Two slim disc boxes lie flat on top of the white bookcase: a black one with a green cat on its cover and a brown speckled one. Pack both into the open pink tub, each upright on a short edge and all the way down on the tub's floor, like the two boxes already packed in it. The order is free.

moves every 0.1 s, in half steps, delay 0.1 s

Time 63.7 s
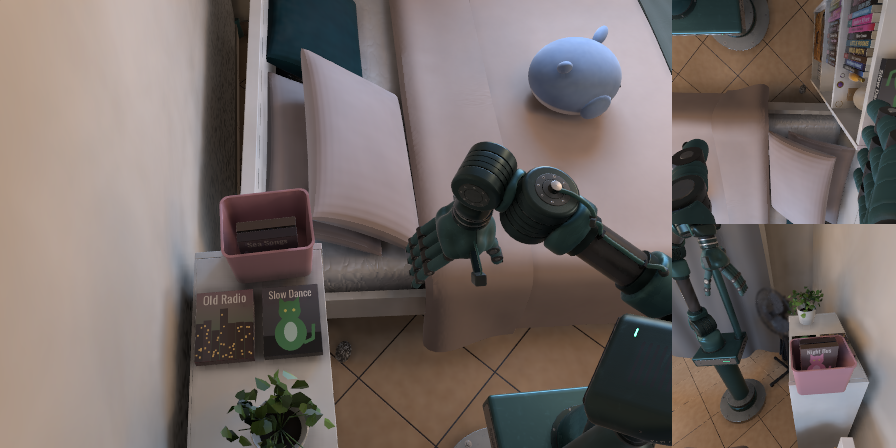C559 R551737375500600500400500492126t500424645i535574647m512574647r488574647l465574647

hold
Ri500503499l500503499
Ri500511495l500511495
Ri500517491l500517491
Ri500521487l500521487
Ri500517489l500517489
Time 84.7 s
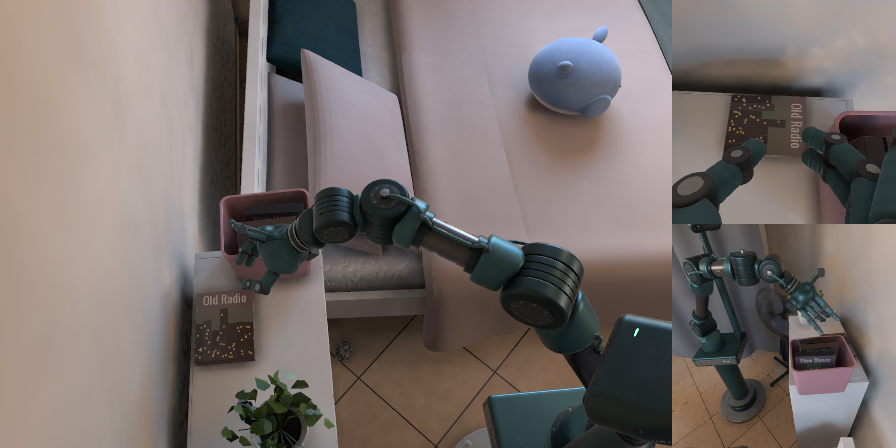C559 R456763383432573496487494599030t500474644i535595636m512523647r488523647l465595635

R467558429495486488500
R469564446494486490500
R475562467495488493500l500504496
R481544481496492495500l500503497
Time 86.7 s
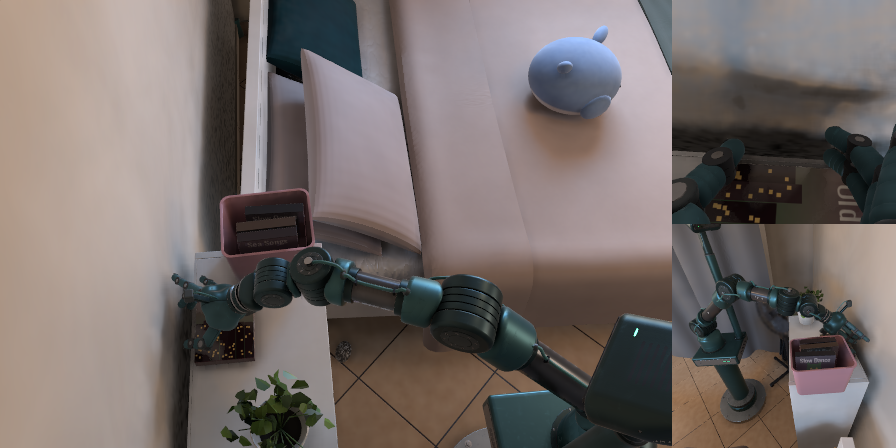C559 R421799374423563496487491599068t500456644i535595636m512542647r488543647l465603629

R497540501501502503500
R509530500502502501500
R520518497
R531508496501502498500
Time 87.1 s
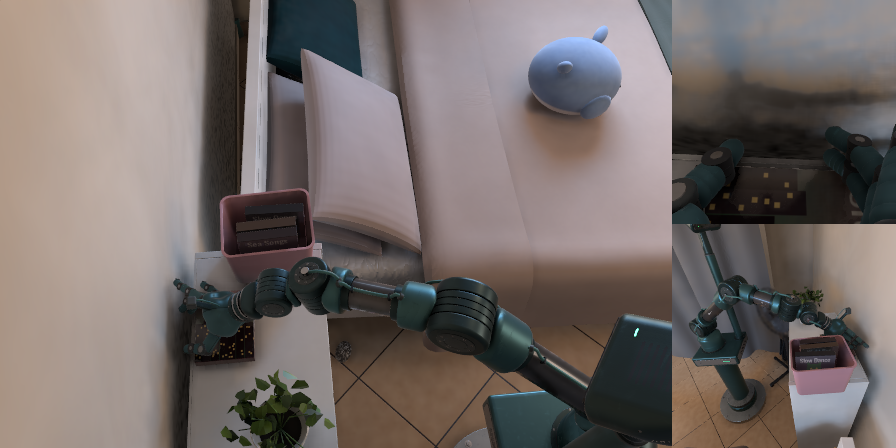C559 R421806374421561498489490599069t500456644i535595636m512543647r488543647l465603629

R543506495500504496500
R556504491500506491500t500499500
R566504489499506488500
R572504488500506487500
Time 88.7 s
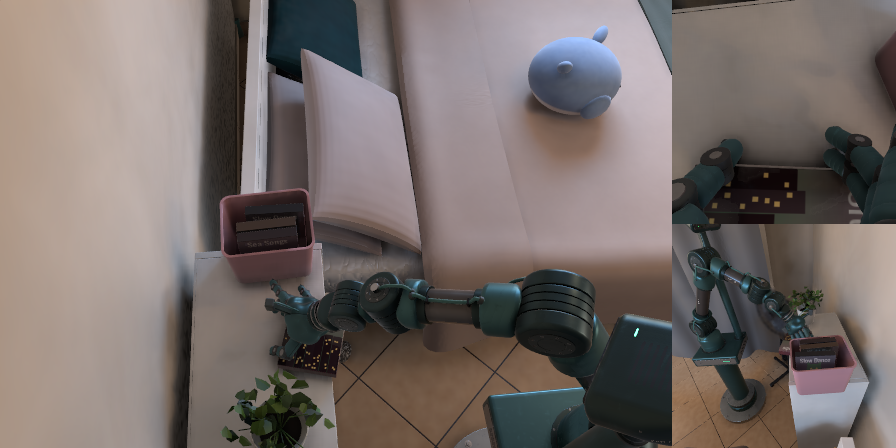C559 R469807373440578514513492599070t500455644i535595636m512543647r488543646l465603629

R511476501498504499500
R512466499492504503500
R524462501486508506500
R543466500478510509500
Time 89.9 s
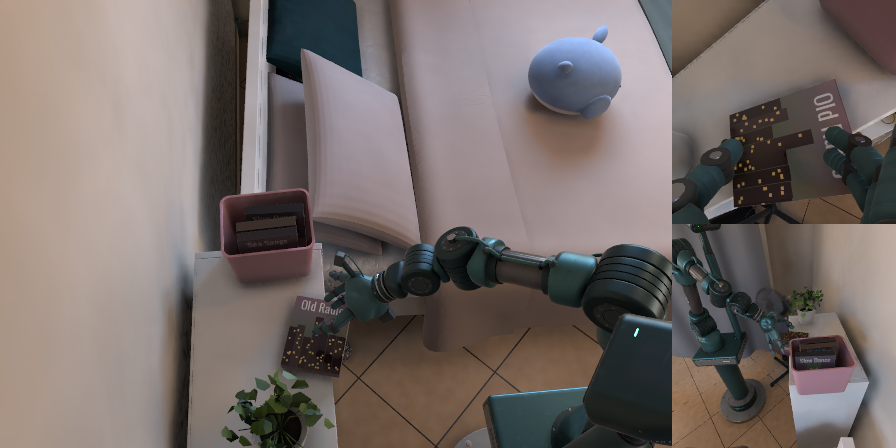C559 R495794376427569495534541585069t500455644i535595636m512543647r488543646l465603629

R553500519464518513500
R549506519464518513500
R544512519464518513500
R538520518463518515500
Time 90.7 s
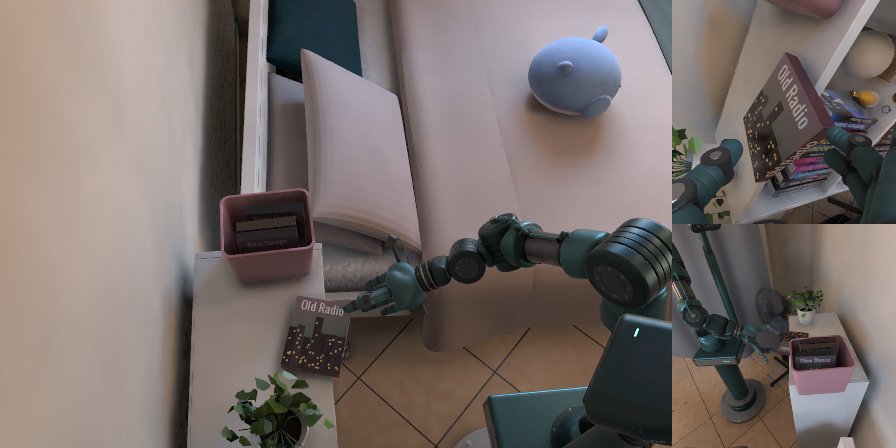C559 R511799383414549485538581544069t500455644i535595636m512543647r488543646l465603629

R510542507463516515500
R505542507466516514500
R503540506466516514500
R501534503471514512500
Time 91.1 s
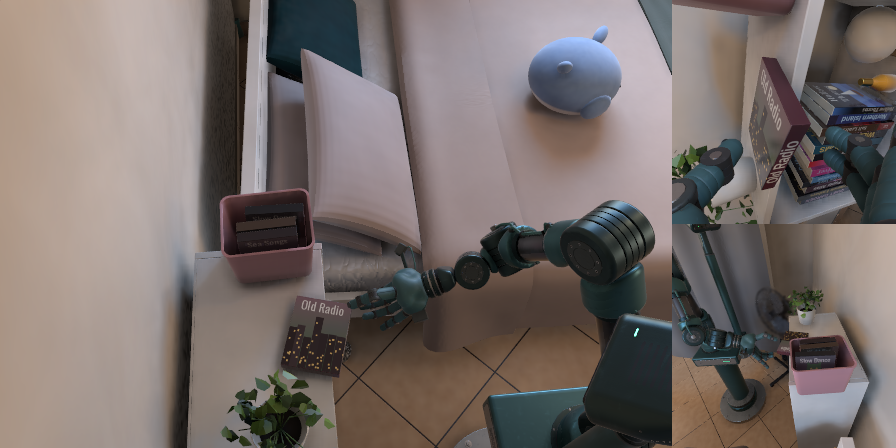C559 R513807385408536485533592519069t500455644i535595636m512543647r488543646l465603629

R500526504479510510500
R499516502488506505500
hold
R501502498497500501500
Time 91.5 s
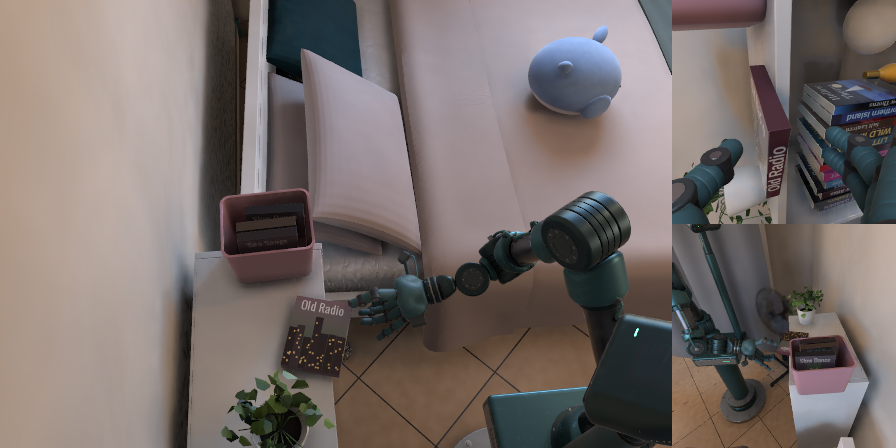C559 R513811385405529487529596505069t500455644i535595636m512543647r488543646l465603629

hold
R500500500
Rt500502500i500508494m500498500r500498500
R496500500t500505500m500495500r500495500
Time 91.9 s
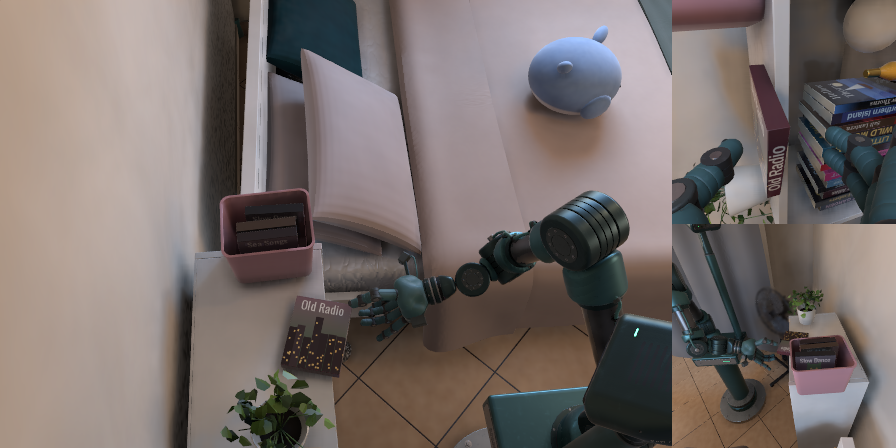C559 R513811385405529486529596504069t500455644i535595636m512543647r488543646l465603629

R492500498500498500500t500505500r500495500
R485500499500496500500t500505500m500495500r500495500
R480500499500494500500t500505500m500495500r500495500
R476500499500494500500t500505500m500495500r500495500
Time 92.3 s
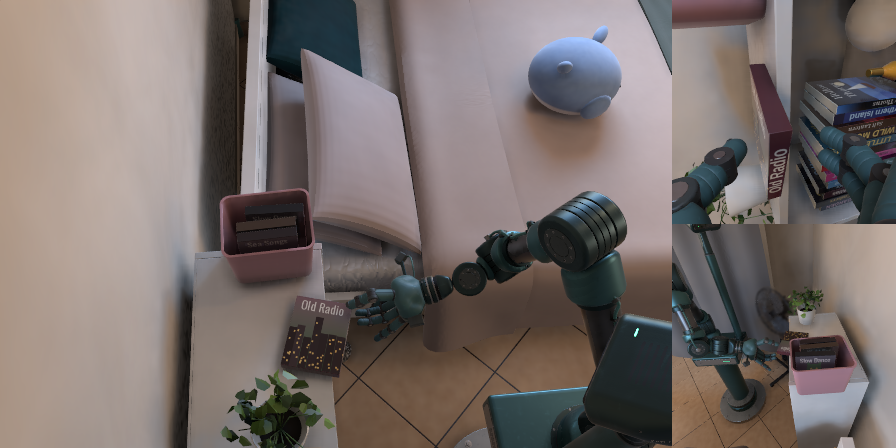C559 R511811385406529485529596504060t500459644i535601631m512538647r488538646l465603629

R474500498500494500500t500505500m500495500r500495500
R474500498500494500500t500505500m500495500r500495500
R474502498500492500500t500505500m500495500r500495500
R476500499500492500500t500505500m500495500r500495500
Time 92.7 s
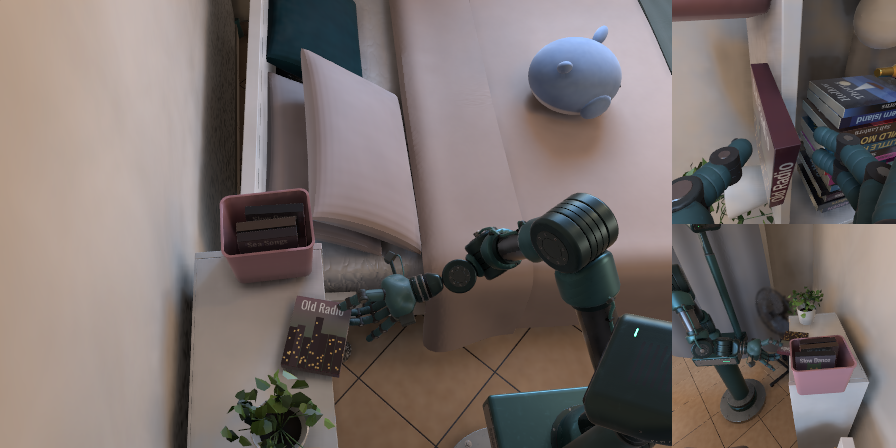C559 R506811384406529481529596506051t500463644i535601630m512533647r488533647l465603629

R478500500500494500500t500505500m500495500r500495500
R483500498500496500500t500505500m500495500r500495500
R488500498t500505500m500495500r500495500
R494500499t500505500m500495500r500495500
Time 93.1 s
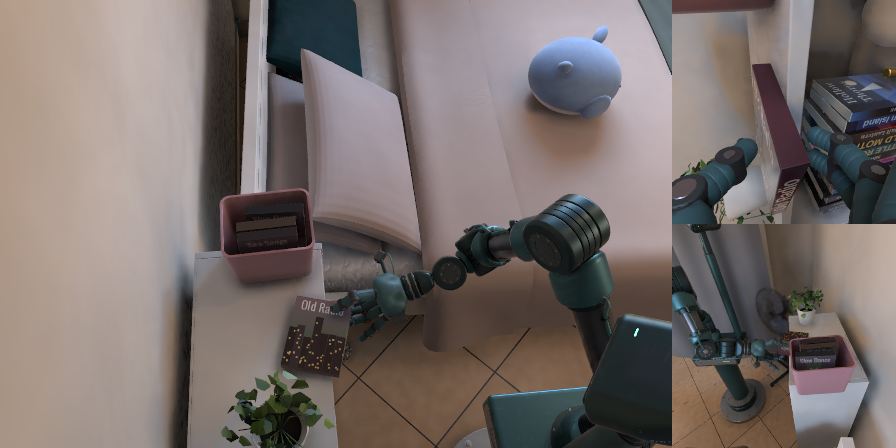C559 R502811384407529477528596507040t500468644i535601630m512526647r488526647l465603629

Rt500505500m500495500r500495500
Rt500505500m500495500r500495500
Rt500505500m500495500r500495500
Rt500505500m500495500r500495500
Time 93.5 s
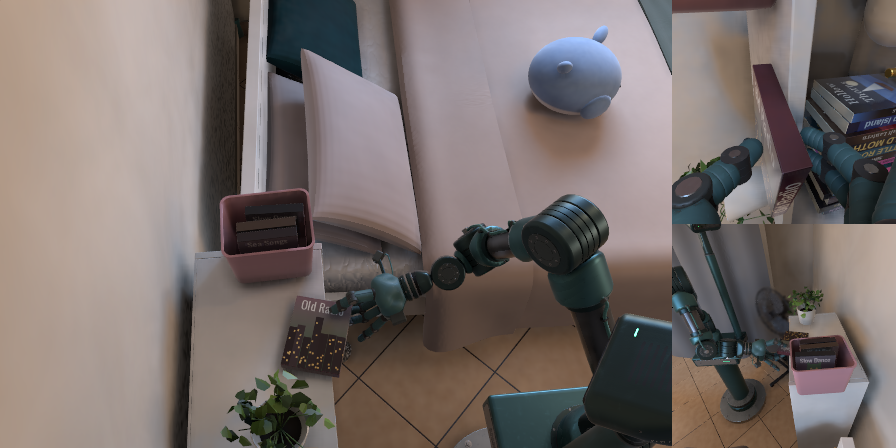C559 R501811384407529477528596507029t500473644i535601630m512521647r488521647l465603629

Rt500505500m500495500r500495500
Rt500505500m500495500r500495500
Rt500505500m500494500r500500499
Rt500501500m500499500r500499500
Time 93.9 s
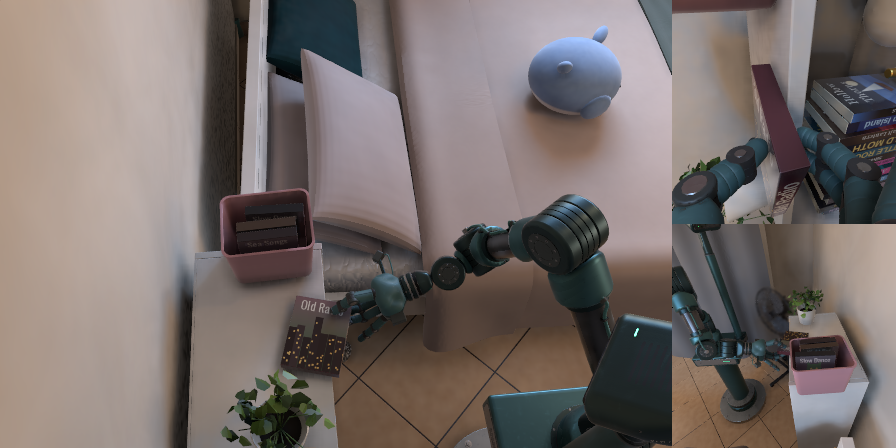C559 R501811384407529477528596507020t500477645i535601630m512516647r488517647l465603629

Rt500508497i500499500m500493497r500493497l500497502
Rt500516494i500497503m500486494r500485495l500494505
R500496500t500522490i500494505m500481491r500481492l500494505
R502488501i500494505m500482492l500494505
R504474502502498501500t500522490i500493505m500482492r500483493l500494505
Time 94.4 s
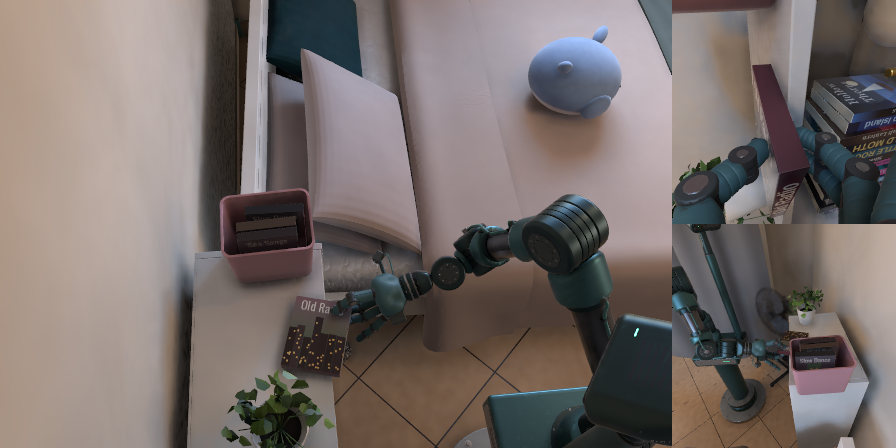C559 R501811384407529477528596507017t500479644i535597634m512514646r488515646l465598633

R504458502l500493505
R500440504509498500500i500496503l500493504
R493426510515494501500i500495503m500483493l500493504
R485414515526492502500l500493504
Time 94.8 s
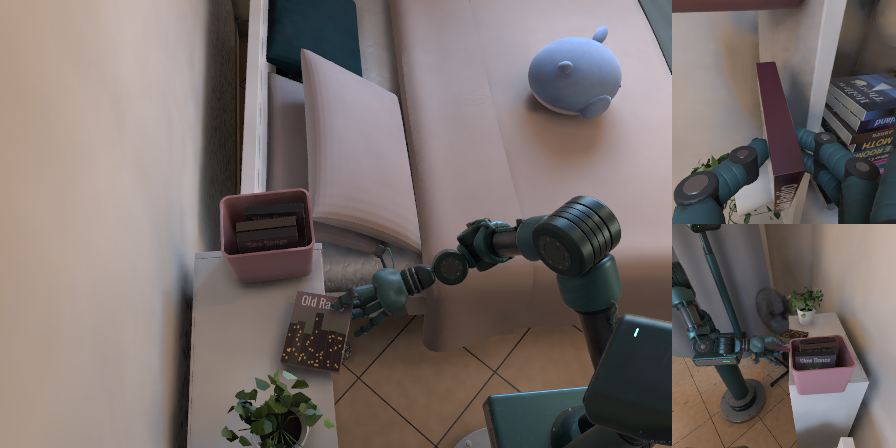C559 R502804384407530476528596509016t500479644i535591639m512514646r488514646l465590638

R478406520532488503500i500498501l500493504
R476400521538488504500i500497501l500493504
R473398526538488504500i500497502l500493503
R472398528540488505500i500496502
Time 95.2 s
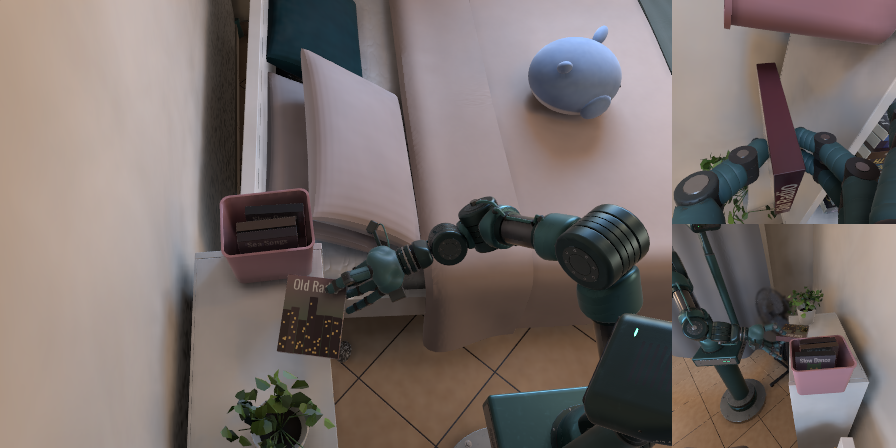C559 R498786388409533476525592531016t500479644i535586641m512514646r488514646l465582643

R471400534538490504500i500496502
R471400539541492503500
R471400543541492503500
R471402548541492503500i500498501
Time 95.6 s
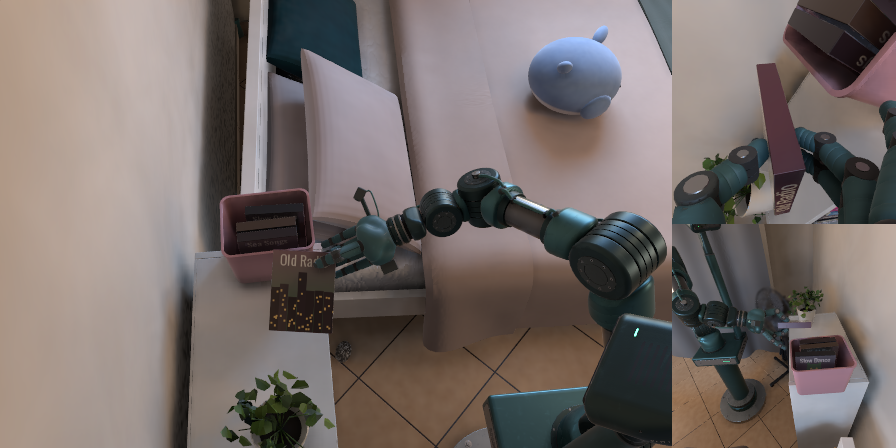C559 R492767394410537479520580556016t500479644i535581644m512514646r488514646l465577645

R470404554540492505500
R469406556540494505500
R471412557541494503500
R471416557541494503500
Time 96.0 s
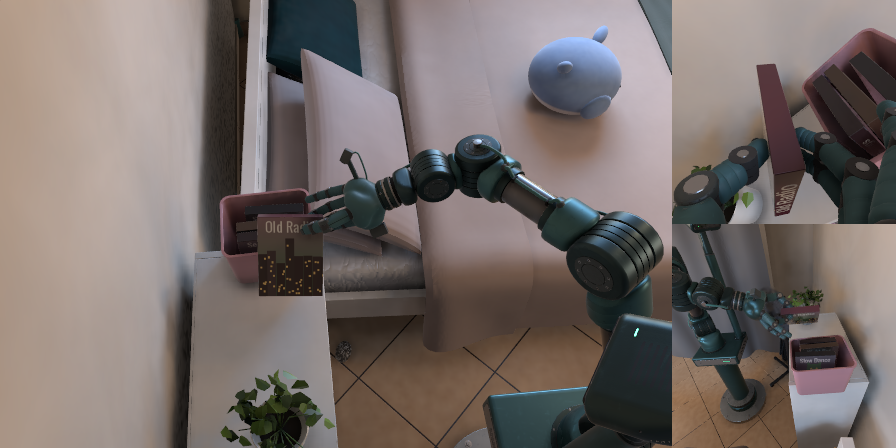C559 R487748404410541485515562577016t500479644i535580645m512514646r488514646l465577645

R470424559541494503500
R469434560539496502500
R469448560539496502500
R468462562541494503500
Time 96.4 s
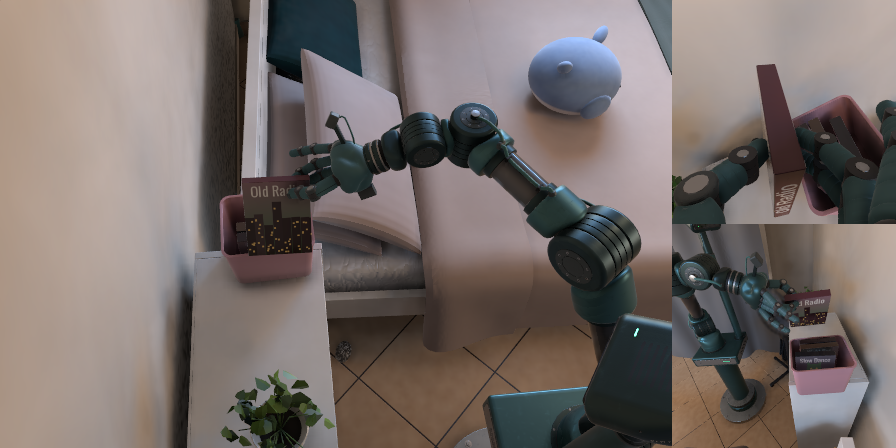C559 R481733416410543493511538592016t500479644i535580645m512514646r488514646l465577645

R468476562542494502500
R470486563540494501500
R471496560538494500500
R475502552531496500500
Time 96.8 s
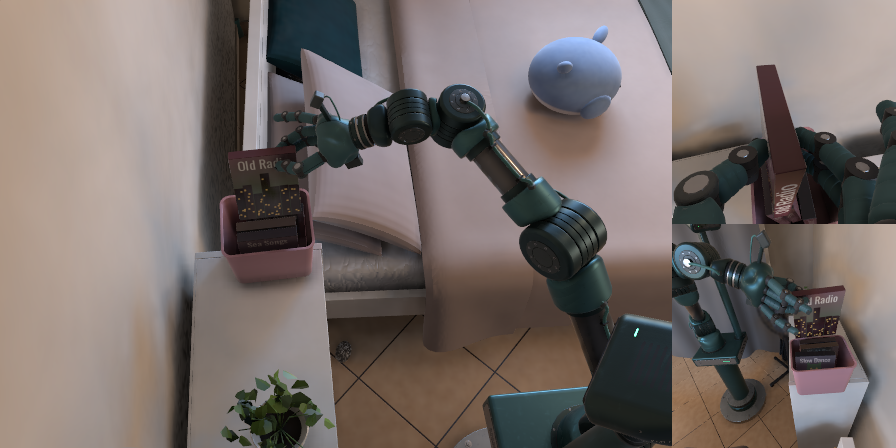C559 R475728427410544500507514599016t500479644i535580645m512514646r488514646l465577645

R481502537524496501500
R489502521515498501500
hold
hold
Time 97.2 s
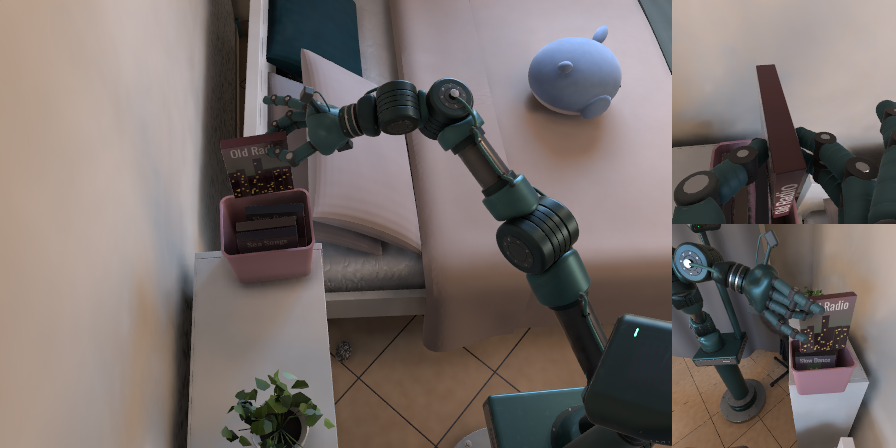C559 R471728436410543506504494600016t500479644i535580645m512514646r488514646l465577645

hold
R500498500
hold
hold
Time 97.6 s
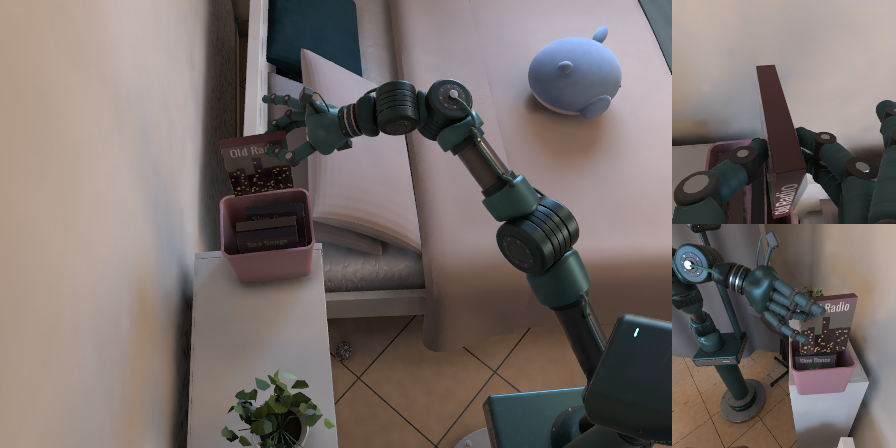C559 R471728436410543507504493600016t500479644i535580645m512514646r488514646l465577645

R500506500
R500516500499502502500
R498530499501506503500
R497544501501508503500
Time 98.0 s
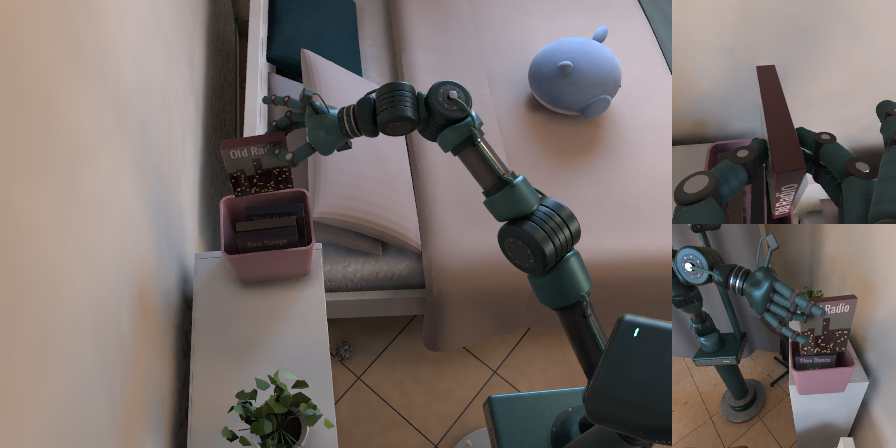C559 R470729437410543507504493600016t500479644i535580645m512514646r488514646l465577645

R496556500501508498500
R494564503500506496500
R489568499500502491500
R487572500500502487500
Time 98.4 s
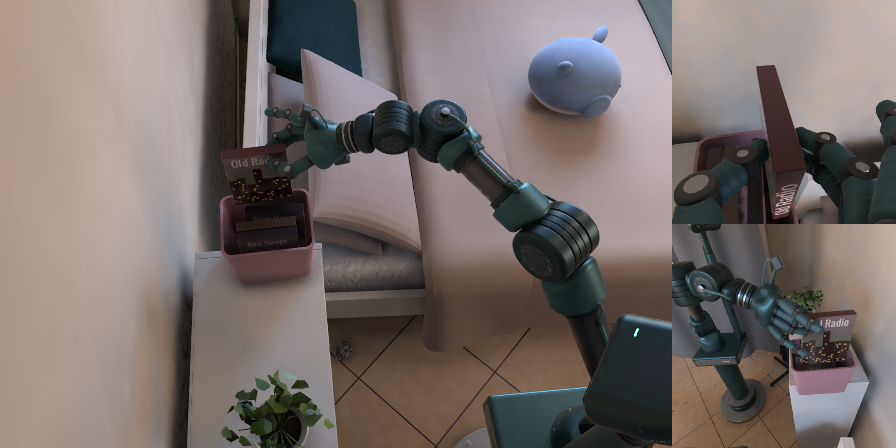C559 R470739437410543511509492599016t500479644i535580645m512514646r488514646l465577645

R483572498499500484500
R483572498500500482500
R484568501498500481500
R484562501496500482500
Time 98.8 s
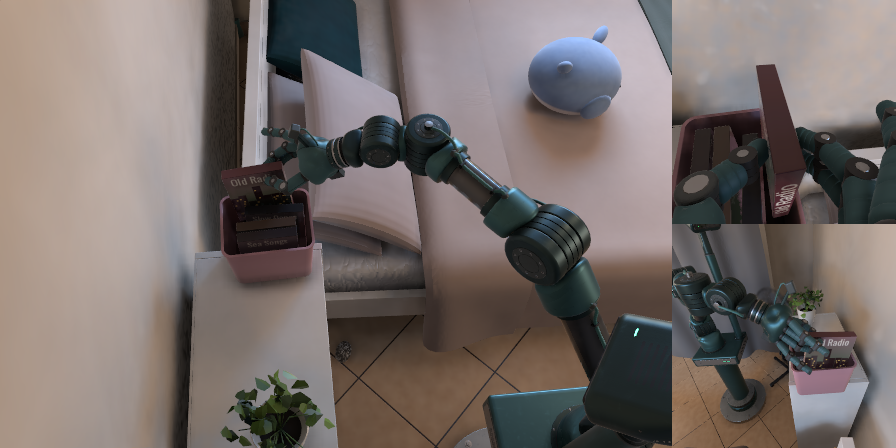C559 R467754437415552511508492599016t500479644i535580645m512514646r488514646l465577645

R485554503495500484500
R487546504497500485500
R491534500498500490500t500522490i500499500m500484494
R496530500499500493500
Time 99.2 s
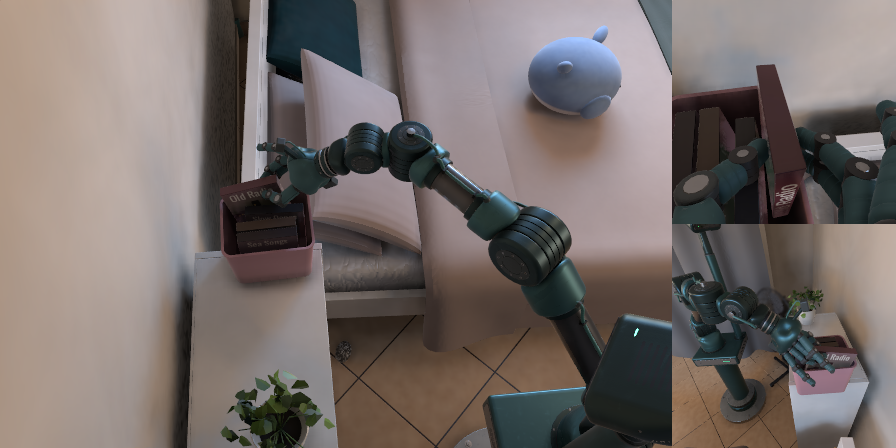C559 R464765437422561510507493600016t500479644i535580645m512514646r488514646l465577645

R500520496501500498500
R500518496503500499500
R500510496
R500508500
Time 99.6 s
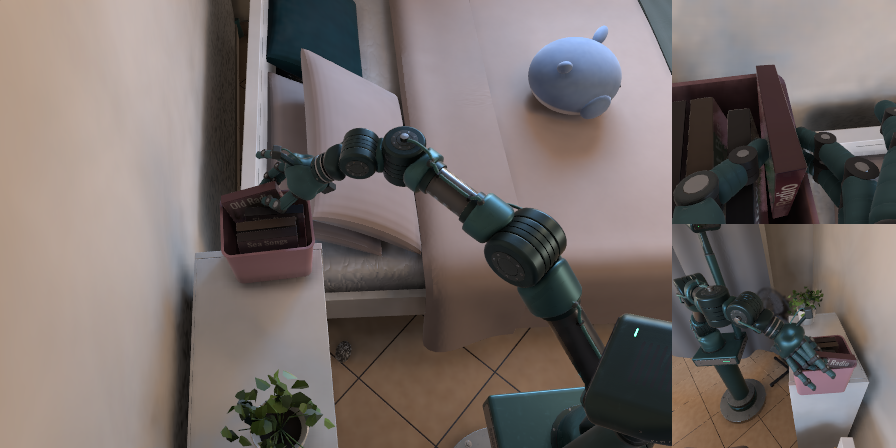C559 R463770436423563510507493599016t500479644i535579645m512514646r488514646l465577645

R500502500
hold
hold
hold
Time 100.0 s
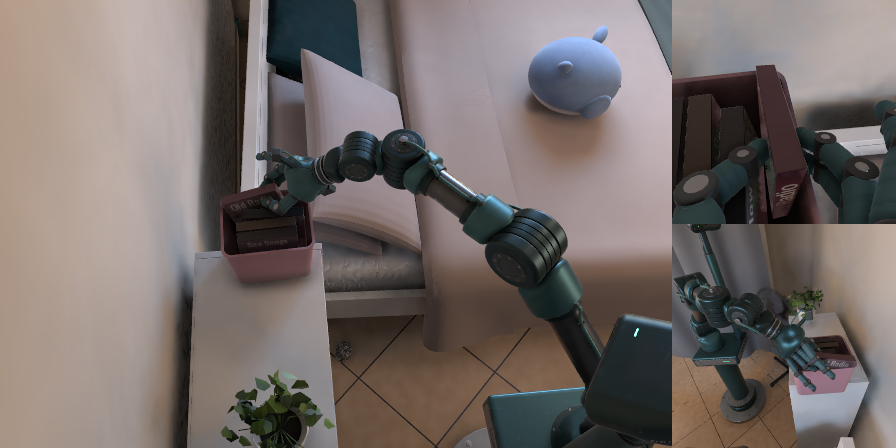C559 R463771436423563510507492599016t500479644i535579645m512514646r488514646l465577645

Rt500512496i500499500m500491497r500492497
R500500500t500499500i500499500m500499500r500499500
Ri500501500m500501500r500501500
Ri500501500
Rt500500499m500501500r500501500
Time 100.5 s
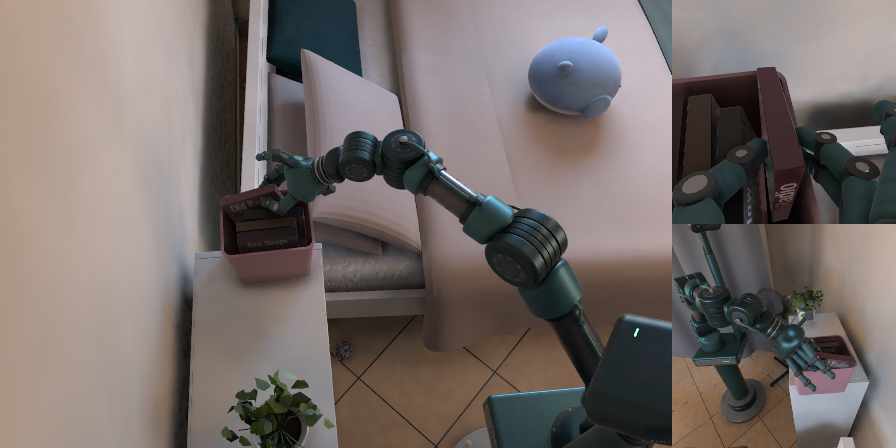C559 R463771436423563510507492599019t500477644i535578645m512515647r488515646l465577645

Rt500499500i500501499m500501500r500502500l500502499
Rt500496500m500504500r500505500
Rt500496500r500505500
Ri500501500
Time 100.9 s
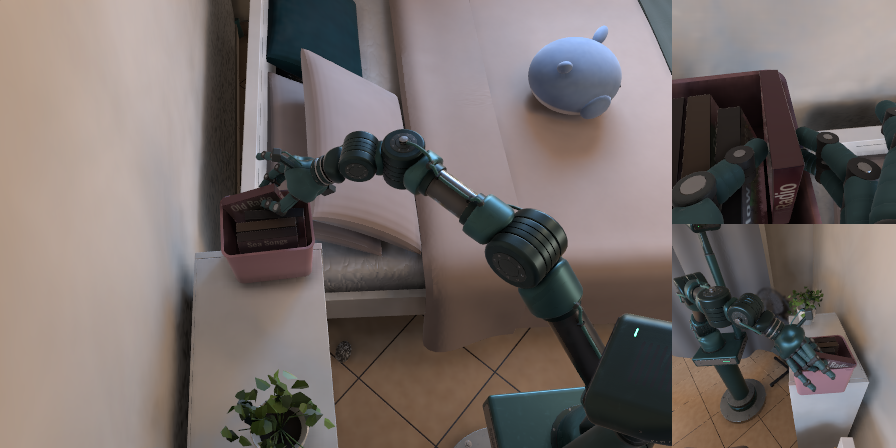C559 R463771436423563510507492599022t500476644i535579644m512517647r488517646l465578644

Rr500501500
R502498501t500499500
R504490500501500503500
R506476501501500507500
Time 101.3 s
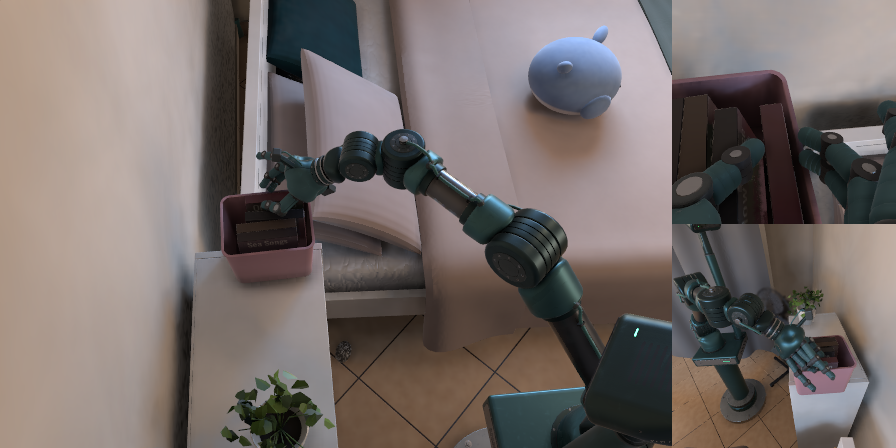C559 R463771436423563510507492599028t500474644i535581644m512520647r488520646l465579644

R511460501499500511500t500501500
R517452502499500515500i500507496m500502500r500501500l500508496
R524448501499500520500i500514492m500503499r500502500l500512494
R524458501498500521500i500515491m500503500l500517490
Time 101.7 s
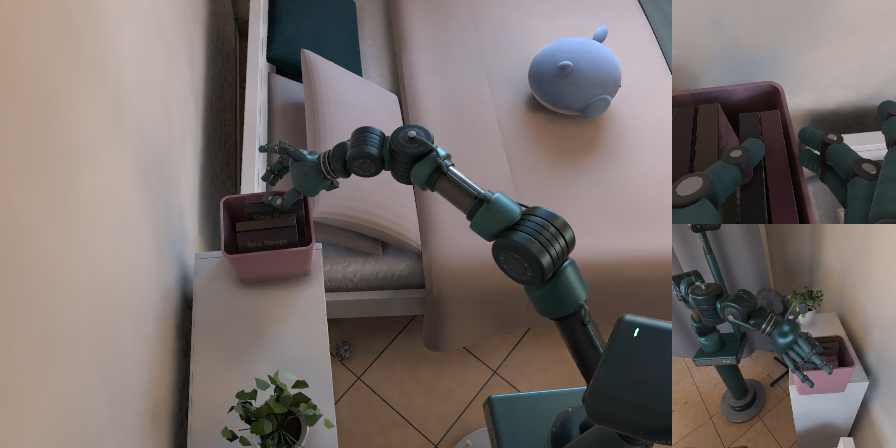C559 R465765437419558510507493599028t500474644i535581644m512520647r488520646l465581643

R523472503497500519500i500513491
R515484501498498512500i500509493l500511492
Ri500507494l500507494
Rr500501501l500505496
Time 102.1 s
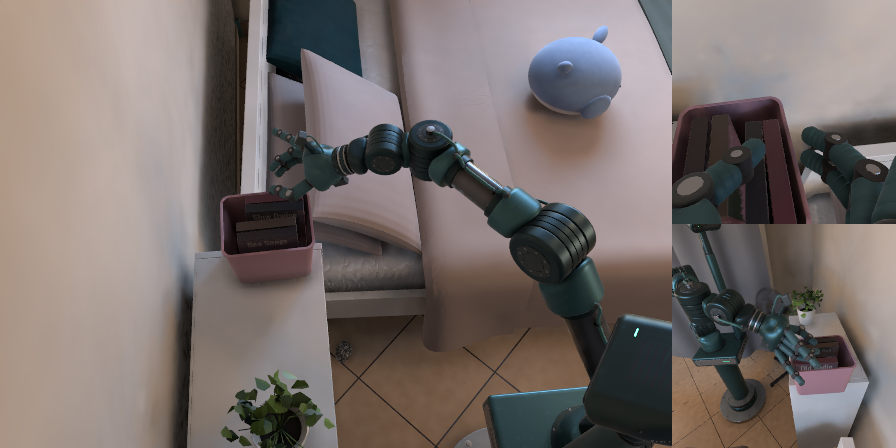C559 R470758437413548509508495600030t500474644i535598633m512523647r488522646l465597634

hold
Ri500502498
Ri500503497
hold
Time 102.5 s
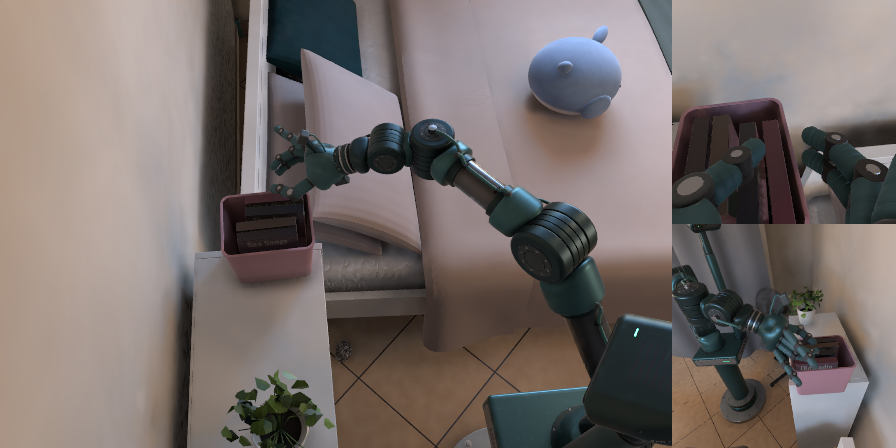C559 R470758437413548509508495600030t500474644i535600631m512523647r488523647l465602629

hold
hold
R502500501m500501500r500501500
R509496500t500496501m500505500r500504500
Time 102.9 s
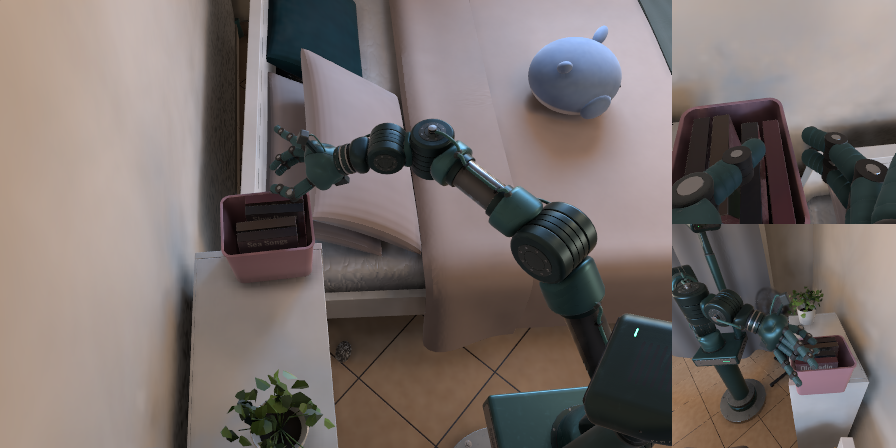C559 R470758437413548509508495600030t500474644i535600631m512523647r488523647l465602629

R520492501499500502500t500493501m500508500r500507500
R537484503500500504500t500489501m500510500r500510500
R550480508499500506500t500488500m500511500r500511500
R562472507499500506500t500487500m500512500r500512500
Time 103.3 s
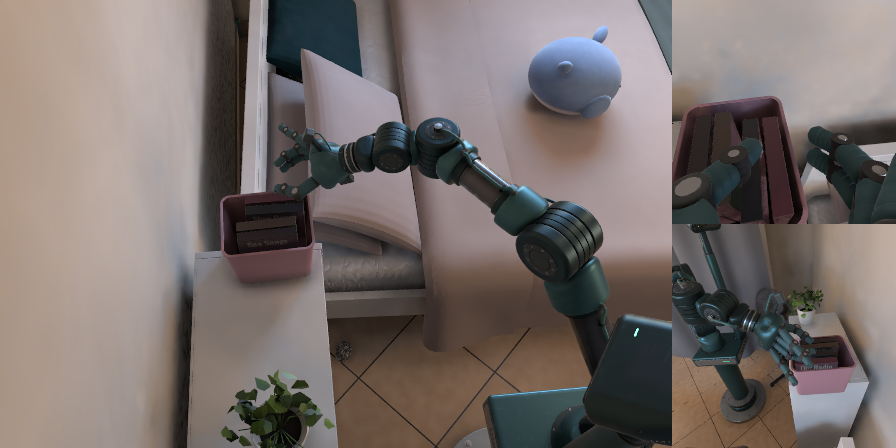C559 R473756437412547509508495600041t500470645i535600631m512530647r488529647l465602629

R562474507499500506500t500486500m500512500r500512500
R564470506499500506500t500486500m500512500r500512500
R558476505499500506500t500486500m500512500r500512500
R546480503499500506500t500488499m500510499r500510499
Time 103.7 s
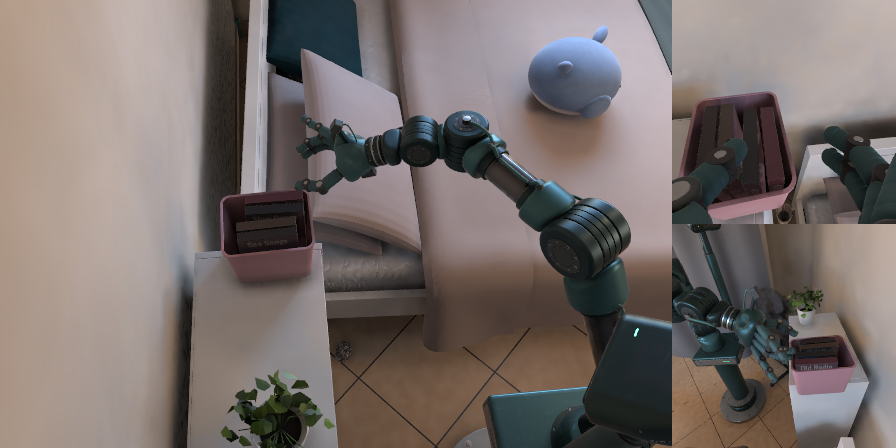C559 R485751439410543509508496600068t500457645i535600631m512543647r488543647l465602629

R530488502
R514494503m500503500
hold
hold
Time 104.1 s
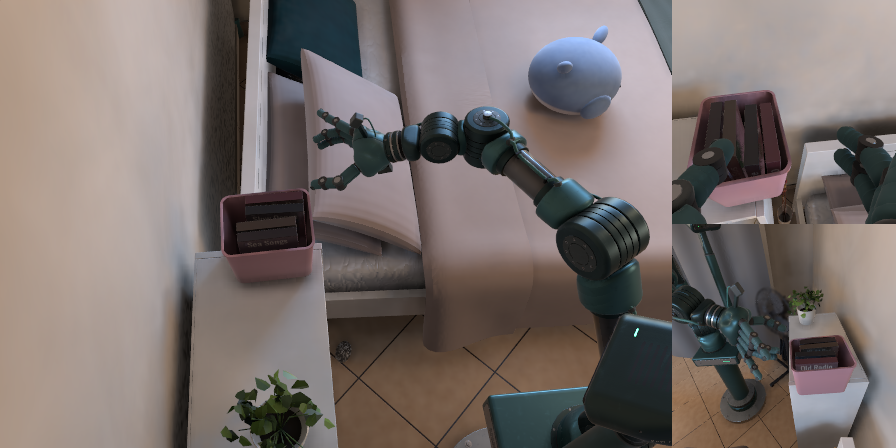C559 R492748439409540509508497600087t500447644i535600631m512552646r488552647l465602629

hold
hold
hold
hold
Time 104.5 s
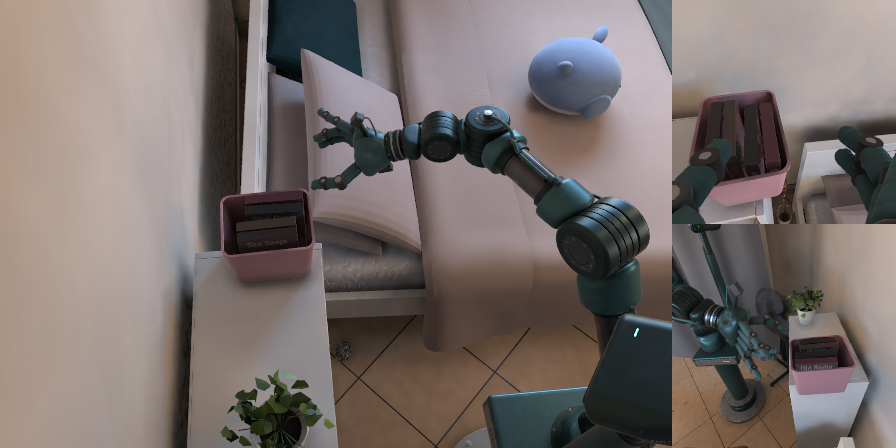C559 R492748439409540509508497600089t500445644i535600631m512553647r488553646l465602629

hold
hold
hold
hold
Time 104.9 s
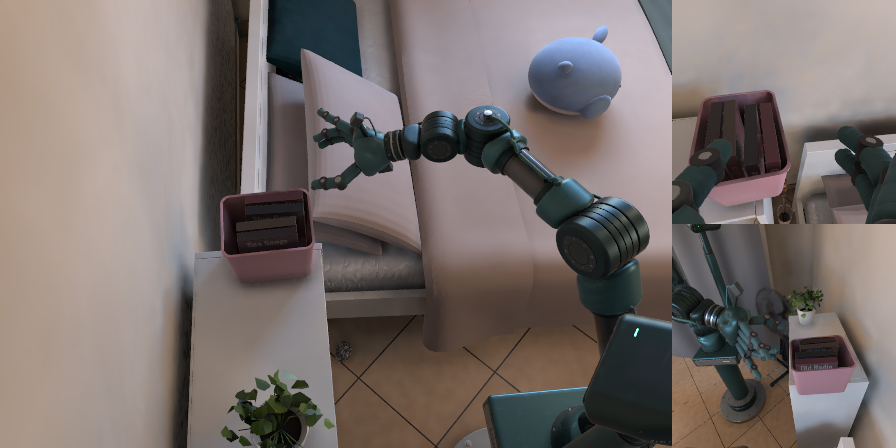C559 R492748439409540509508497600089t500445644i535600631m512553647r488553646l465602629

done
